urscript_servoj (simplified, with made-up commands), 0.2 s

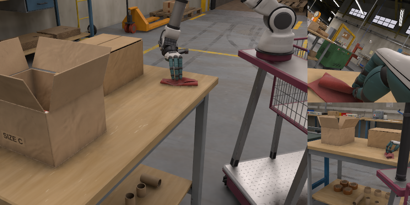R joints 22 52 5 112 -103 -77 21, 769 -37 833, 7 64 -77, 18 75 64, 0, tips 12 36 124, 19 46 124, 4 47 125, -12 47 122. Camera 1215 1148 1299, -24 -87 -42, -96 27 -1
servoj([0.3798, 0.9078, 0.0800, 1.9549, -1.8052, -1.3355, 0.3588])
rq_move(255)
set_thumb([0.012, 0.036, 0.124])
set_index([0.019, 0.046, 0.124])
set_middle([0.004, 0.047, 0.125])
set_ring([-0.012, 0.047, 0.122])

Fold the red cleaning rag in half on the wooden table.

servoj([0.3979, 0.8989, 0.0968, 2.0279, -1.6932, -1.2858, 0.2414])
rq_move(254)
set_thumb([0.017, 0.053, 0.118])
set_index([0.019, 0.037, 0.121])
set_middle([0.004, 0.042, 0.123])
